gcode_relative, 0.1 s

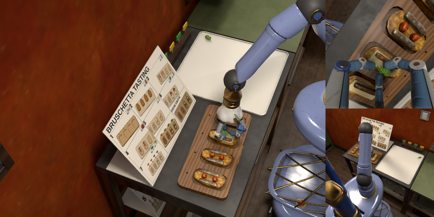R 422 271 42, -1 20 -98, 98 19 3, 25, tips 0 -19 131, 18 9 131, -20 10 133. Base. Camera 186 1116 1309, 31 -54 -78, -90 -43 -7

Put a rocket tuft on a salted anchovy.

G91 G1 X-0.1 Y-0.1 Z0.6 A0.0 B0.0 C0.0 S33.9
M100 (thumb) 0.0 -2.4 0.3
M100 (index) 2.2 1.2 0.6
M100 (middle) -2.5 1.1 0.9
